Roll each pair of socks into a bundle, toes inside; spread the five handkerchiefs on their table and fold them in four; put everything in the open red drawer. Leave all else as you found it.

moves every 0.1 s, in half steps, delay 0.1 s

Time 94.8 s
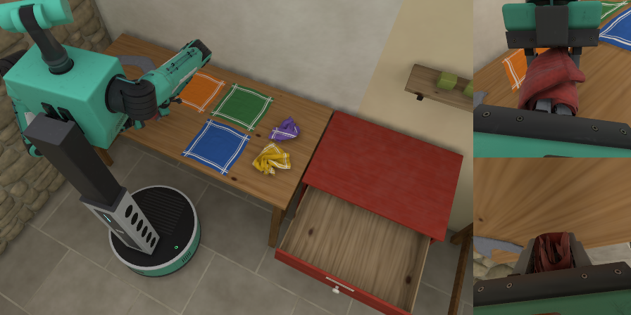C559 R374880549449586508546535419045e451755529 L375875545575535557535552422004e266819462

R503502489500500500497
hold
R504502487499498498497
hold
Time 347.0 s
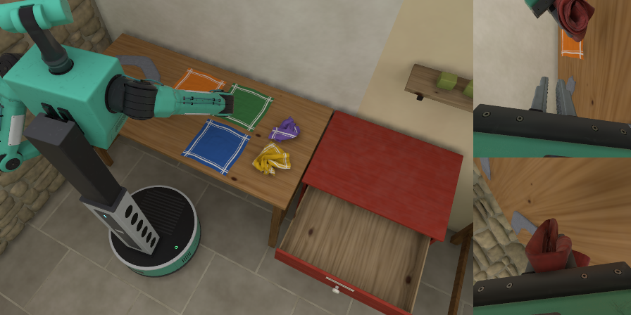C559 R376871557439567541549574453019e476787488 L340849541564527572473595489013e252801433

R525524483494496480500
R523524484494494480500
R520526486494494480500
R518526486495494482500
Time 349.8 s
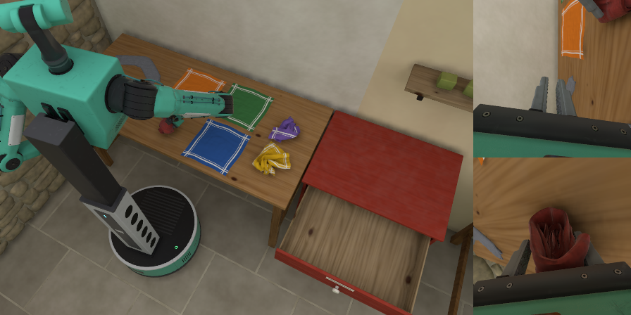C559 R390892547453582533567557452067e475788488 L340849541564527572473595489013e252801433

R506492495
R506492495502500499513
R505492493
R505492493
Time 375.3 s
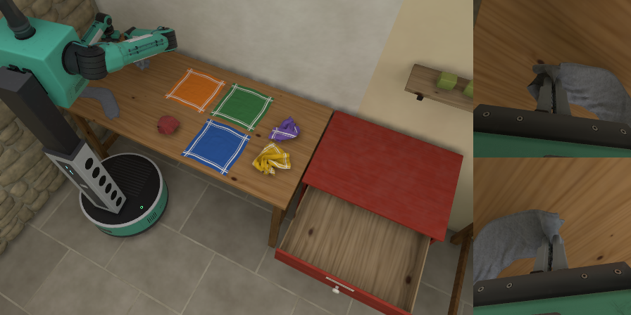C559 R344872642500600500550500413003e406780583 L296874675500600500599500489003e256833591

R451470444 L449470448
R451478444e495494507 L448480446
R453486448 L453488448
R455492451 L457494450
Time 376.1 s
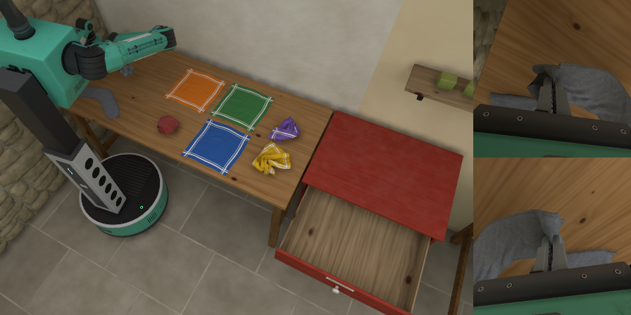C559 R324865620500600500550500413003e404780584 L277867653500600500599500489003e243843572

R458502452 L459504451
R458504454 L458506452
R459508451 L458508452
R461510450 L460510453
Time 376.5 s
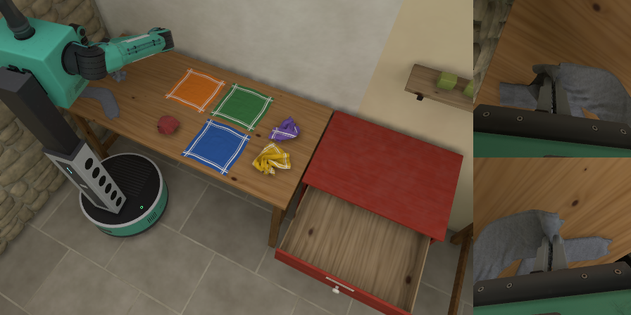C559 R315866610500600500550500413003e400783585 L268868643500600500599500489003e236845561

R463510454 L464512456
R476506472 L476508472
R493502490
hold
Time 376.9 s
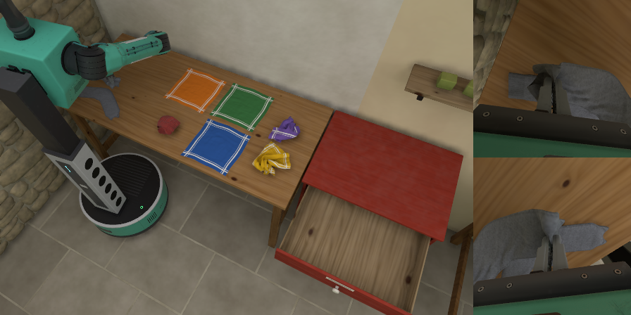C559 R308868601500600500550500413003e396788586 L260870634501600500599499489003e230846552

L502498499
hold
hold
hold
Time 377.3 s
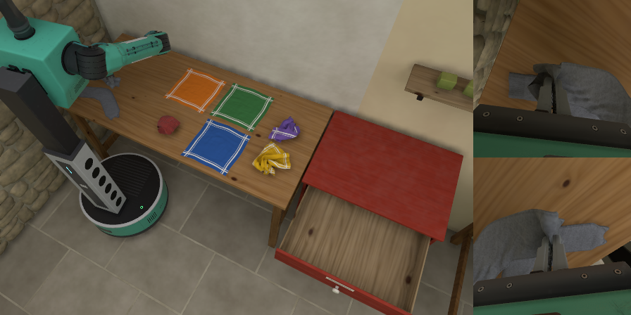C559 R308869601500600500550500413003e395788586 L260870635500600500599500489003e230846552

hold
hold
hold
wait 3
R490504480 L491504482
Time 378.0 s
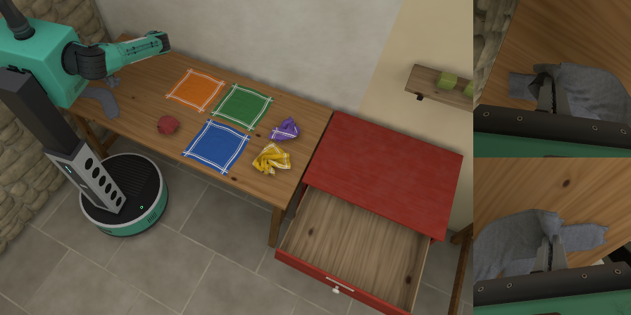C559 R308869601500600500550500413003e395788586 L260870634500600500599500489003e230846552

R482512464 L482512464
R480518456 L478516457
R480520456 L481520458
R480526461 L483526462
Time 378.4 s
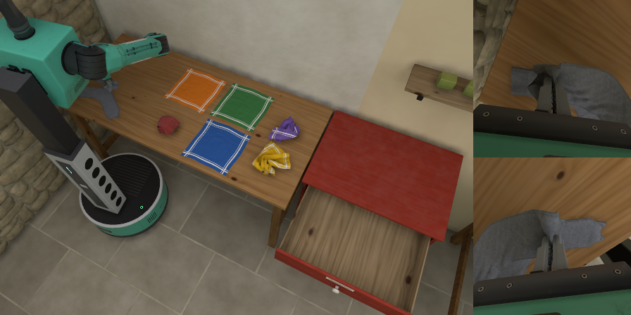C559 R305871596500600500550500413003e393791586 L257873629500600500599500489003e227846545

R482534464 L482532464
R483538466 L483538466
R483540466 L484542468
R487542471 L486544473
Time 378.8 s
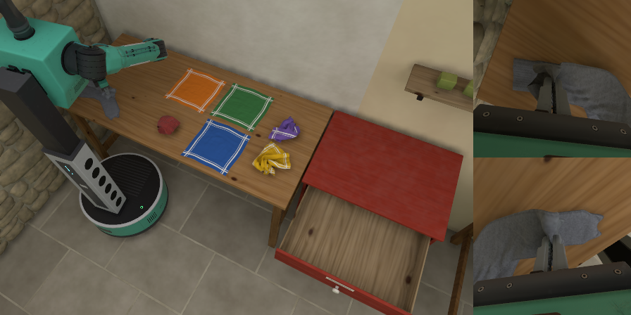C559 R301878588500600500550500413003e389797584 L253880621500600500599499489003e223845535

R489544474 L488544477
R489542479 L490542480501500502500
R492538484 L492538484
R495532487 L494530488
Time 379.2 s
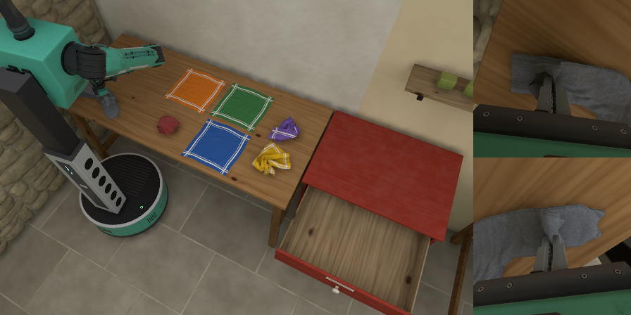C559 R298887583500600500550500413003e386804581 L251889616500600500599500489003e221843528

R496526488 L495524489
R496522488 L495520491
R499518489 L495518491
R501512493 L496514493
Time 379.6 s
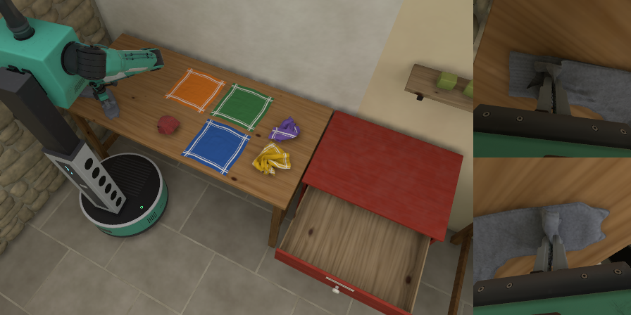C559 R297894580500600500550500413003e384807579 L249896614500600500599500489003e219843526

R500508496 L496510497
R500504496
L499500498
hold
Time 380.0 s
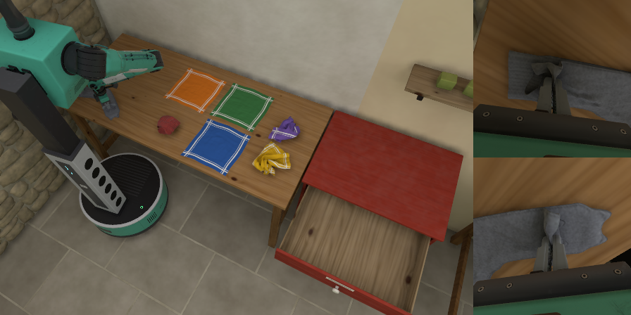C559 R297897579500600500550500413003e383809578 L249899613500600500599500489003e219842525

hold
R499504498 L501502497
R498506496 L500504496
R498508496 L498506496
R500508496 L498504496
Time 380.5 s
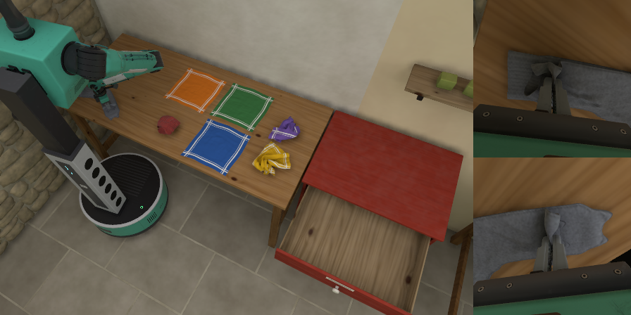C559 R297898579500600500550500413003e383809578 L249899612500600500599500489003e219842524

L499502498
hold
hold
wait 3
R499502498500500500509
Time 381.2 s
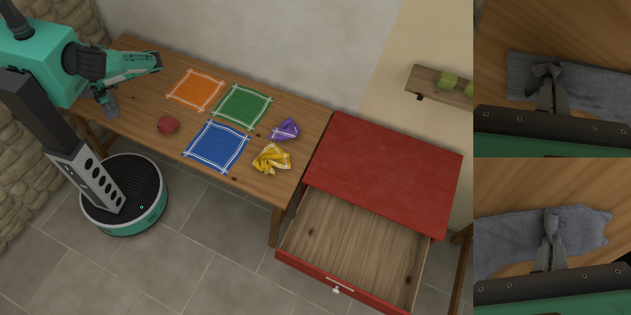C559 R297899579500600500550500413003e383810578 L248900612500600500599500489003e219842524

R501502497500500500510 L499502498500500500510
R504502494500500500508 L496502497500500500508
R504502491500500500509 L493500499500500500516
R505502488 L490500498
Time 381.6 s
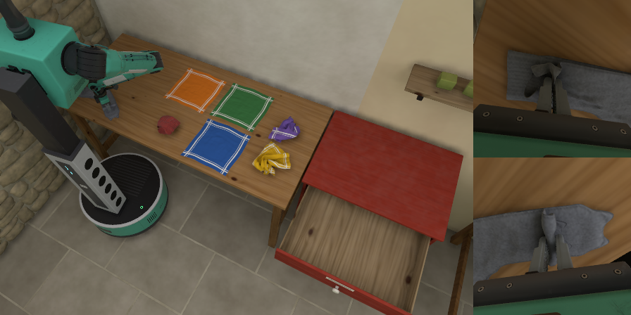C559 R297899578500600500550500413013e383810577 L248900612500600500599500489003e219842524

R507502487500500500511 L490500498500500500516
R509502487 L490500498
R507502487500500500510 L491500500500500500509
R507502487 L491500500
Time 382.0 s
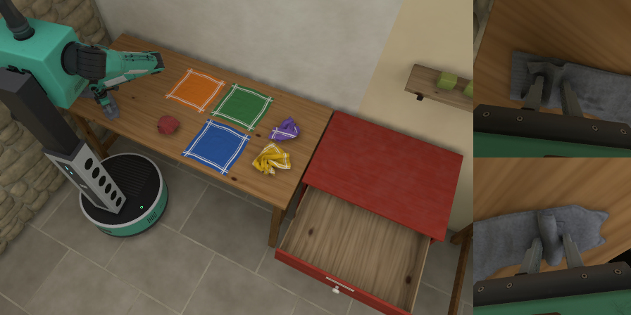C559 R298899576499600500550500413032e384810576 L246900612500600500599500489027e217842524

R507502487499500498510 L490500498500500500508
R507502487 L490500498
R507502487500500500510 L490500498500500500508
R507502487 L491500500
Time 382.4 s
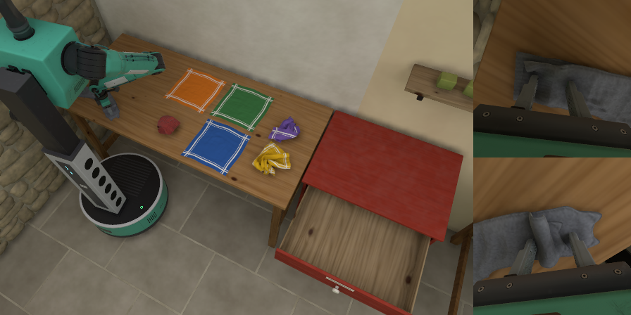C559 R299899574500600500550500413061e385810576 L244900613500600500599500489051e216842524

R505500488 L491500500
R504500491
hold
hold
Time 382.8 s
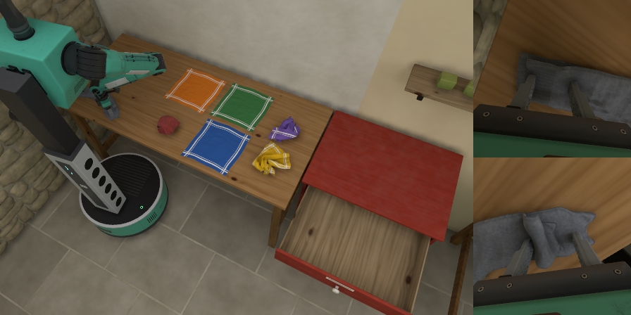C559 R300899572499600500550500413062e387810575 L243900613500600500599500489052e215842524

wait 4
R501502497503500501500 L500486500
R500504500503500501491 L502474504
R499504503503500501500 L504468507
R497502504500500500485 L505466506
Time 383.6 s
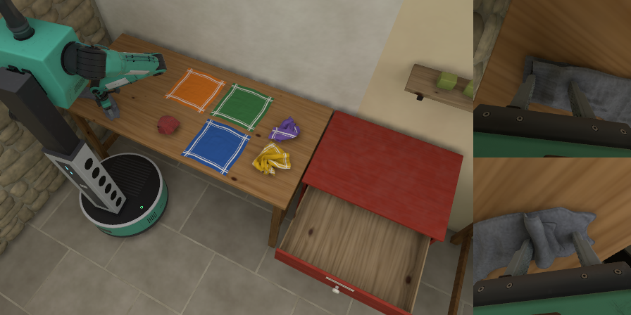C559 R300899572499600501550502413062e387811574 L242898613500600500599500489052e215842525

R496502506 L505466506
R495502507499500498490 L505466506
R495502507 L503468505
R495504507500500500490 L504470507
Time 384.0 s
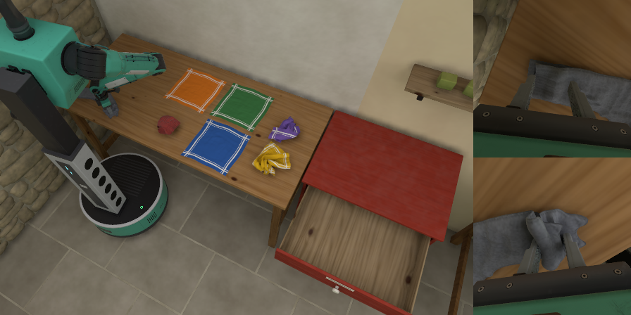C559 R299899574499600502550502413034e386810575 L244890615500600500599500489052e216843527

R496504509500500500490 L510476511
R495502507500500500492 L514480515
R495504507 L516484519
R495504507499500498492 L516486519
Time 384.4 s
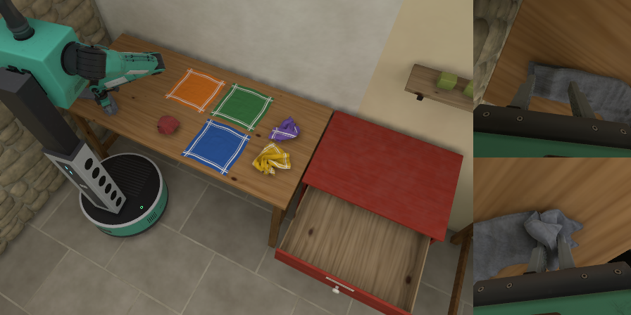C559 R299899575499600502550502413016e385810576 L245886617500600500599500489052e218844531

R496504509499500498492 L516486519
R496504509 L515486517
R496504509 L515484517
R495504507 L518484518
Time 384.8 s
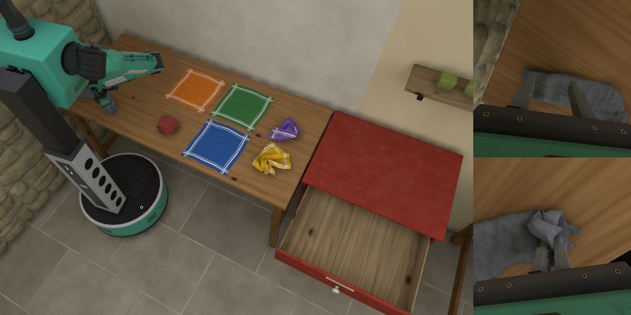C559 R298899577500600501550501413007e384810577 L249883622500600500599500489052e220845536

L518486518
R499504503 L514488515
L509490509
R499504503500500500500
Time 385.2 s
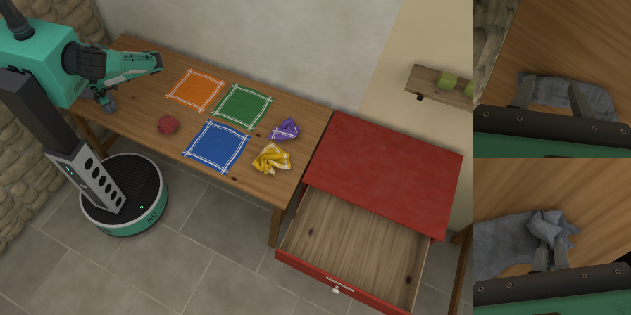C559 R297899578500600501550501413007e383810577 L253879627500600500599500489052e223845541

hold
R500504500
Re498496505
R500500500 L500496500
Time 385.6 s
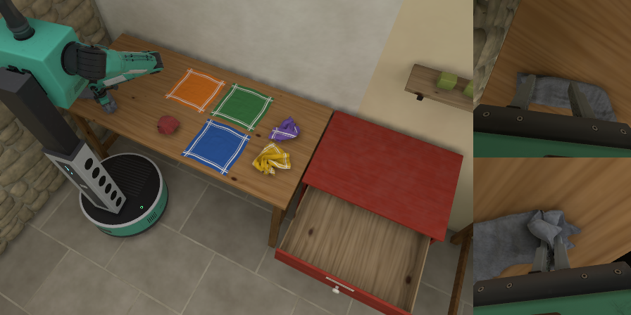C559 R297899578500600501550501413007e383810577 L253879627500600500599500489052e223846542

R500488500e498484501 L500484500e503484501
R500472500e497468499 L499466498e502466499
R500456500e498456501 L501454497e501456502
R499446498e502452504 L500448496e500458504
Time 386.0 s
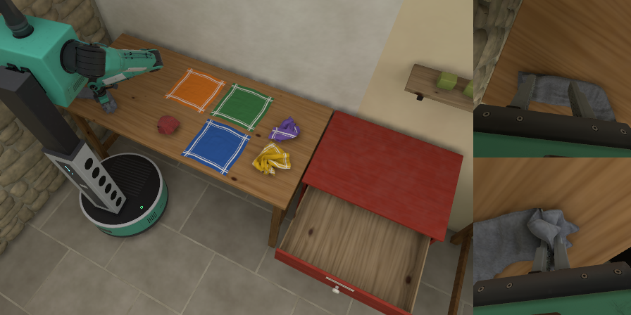C559 R297896578500600501549501413007e383806578 L253875627500600500599500489052e224842542

R500446500e502454504 L499448498e500460504
R500456500e501458502 L500456500e502460504
R499462498e500460500 L500462500e501460502
R498464496e499462498 L501462497e500460500
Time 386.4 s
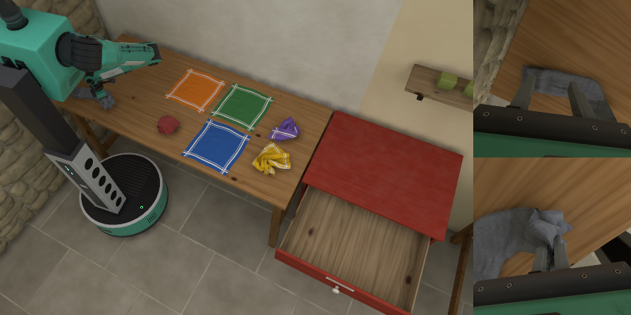C559 R297885579500600501550501413007e383796578 L253865627500600500599500489052e224833542

R501472497e498464496 L501470497e499460498
R501486497 Le499476498
hold
L499498498
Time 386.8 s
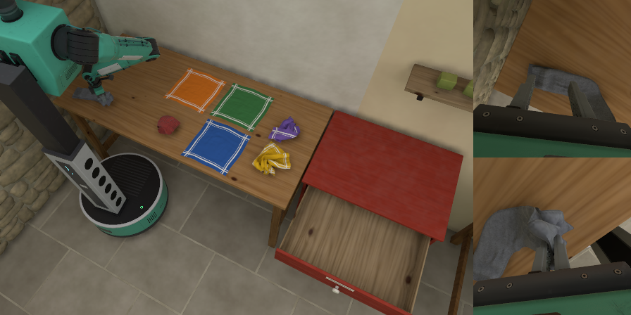C559 R297880578500600501550501413007e383789578 L253859627500600500599500489052e223825542

hold
hold
hold
hold
L504500495501498497500
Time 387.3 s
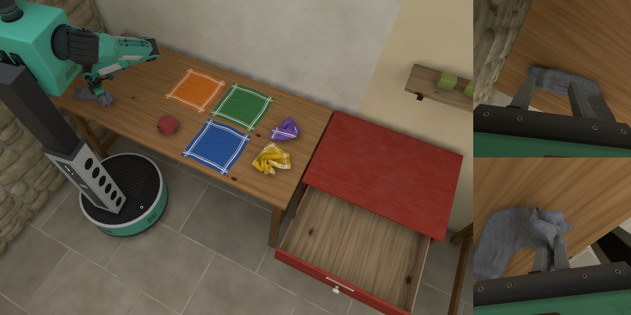C559 R297880578500600501550501413007e383790578 L253859627500600500599500489052e223825542

L513502495501496493500e501500497
L522504495501492488500e496500497
L531506495502488481500e497500495
L543506492501484475500e497500490
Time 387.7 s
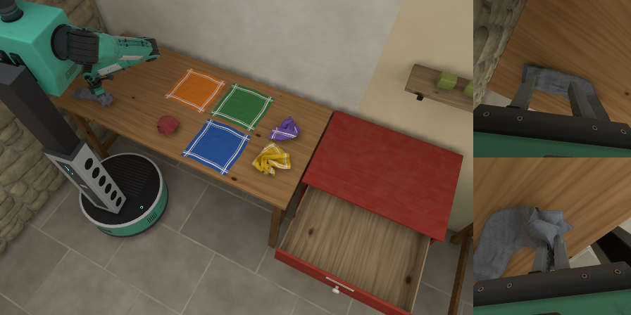C559 R297880578500600501550501413007e383790578 L255859627503600500600497492052e223825541

L554502491499478471500e498498487
L562500489495472464500e497498486
L570496487492468459500e495498482
L575488484490464454500e494498479
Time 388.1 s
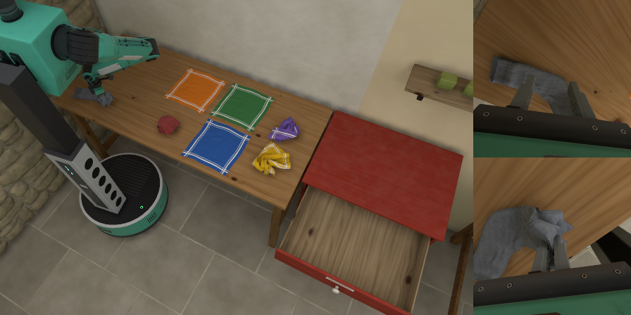C559 R297880578500600501550501413007e383789578 L265861626523597502597477506052e223825538

L579478482484460447500e494496476
L579468482475454443500e494494476
L578458485467450440500e492494475
L572446488460448435500e493494472
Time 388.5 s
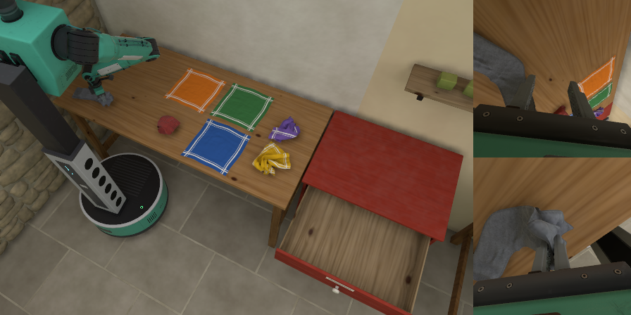C559 R297880578500600501550501413007e383789578 L284857622560580504572445542052e221824532

L563436492452446432500e492494471
L551426499442446431500e492492471
L534422505434446428500e491492469
L518422513428448425500e492492466
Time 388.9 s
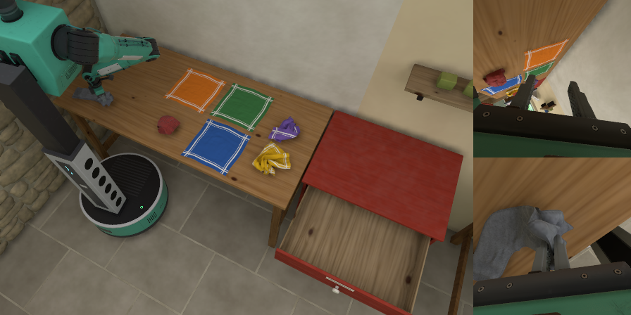C559 R297880578500600501550501413007e383789578 L298844621588546512517446582052e220823526

L501426520422450423500e493490468
L482432527415454422500e493488468
L465444533413458421500e495488469
L454460537414460420500e495490469
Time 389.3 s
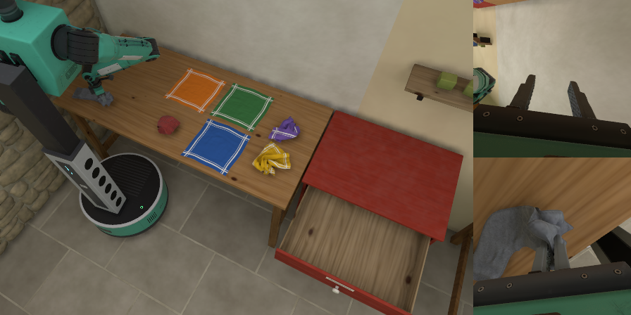C559 R297880578500600501550501413007e383789578 L299828626594506534466508594052e218820519

L443476538414464420500e495490469
L438490536417468421500e497488472
L433506532421470424500e497486472
L432520526423472425500e498488474
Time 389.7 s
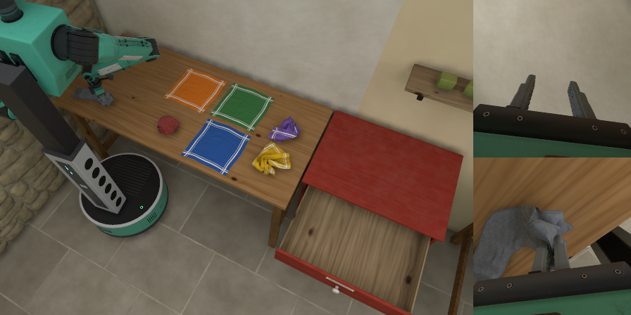C559 R297880578500600501550501413007e383789578 L287823634576486563471580553052e216818512

L434532520429474426500e498490474
L439538513436476432500
L446544505441478438500
L454546501446480442500
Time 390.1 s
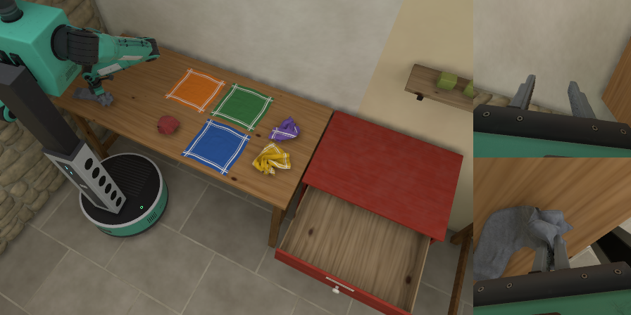C559 R297880578500600501550501413007e383790578 L272830639554491584518598500052e215815507

L461544495454482449500
L468540494462484457500
L476536492467488463500
L482528491475490473500
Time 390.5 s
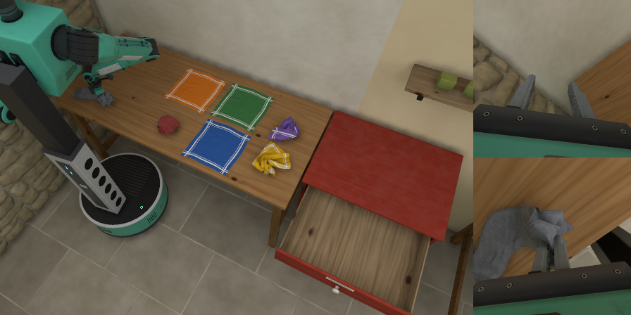C559 R297880578500600501550501413007e383790578 L263840639540504592556578472052e215813503

L487520493482492482500
L493510495490496489500
L498502496495498496500
hold
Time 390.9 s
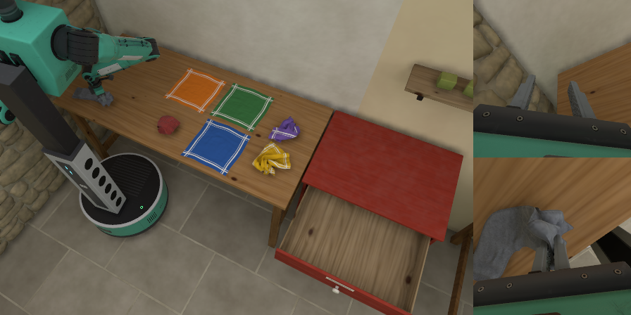C559 R297880578500600501550501413007e383790578 L260845637535512593569564466052e214812501

L501498497500500500500
hold
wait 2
R504480507500498500500
R509464518500494500500
